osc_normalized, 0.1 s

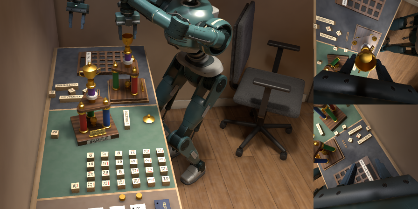R 467 -403 276, 36 30 -88, 64 -77 0, 54. L 377 -62 331, 0 -1 -100, -90 44 0, 57. Base. Camera 1368 1315 1202, -53 -60 -60, -77 63 4

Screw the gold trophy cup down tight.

[0.000, 0.000, 0.000, 0.000, 0.000, 0.000, 0.01, 0.000, 0.000, 0.000, 0.000, 0.000, 0.000, -0.24, 0.000, 0.000, 0.000]
